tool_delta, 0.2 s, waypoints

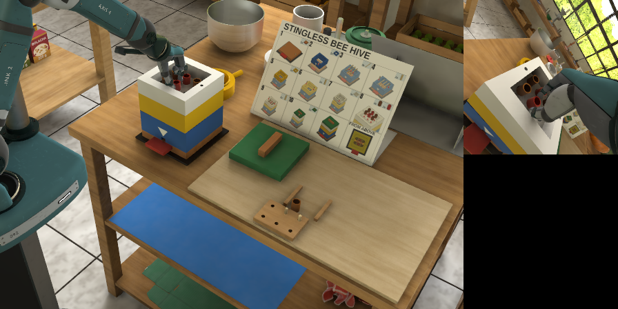R -121 847 1266, 16 99 -3, 45 -5 89, 15, tips 15 26 124, 16 68 126, 6 43 73. Base. Camera 1053, 2 66 75, 100 -4 0

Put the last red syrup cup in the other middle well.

R498501487500500500501t500500500i500500500m500500500
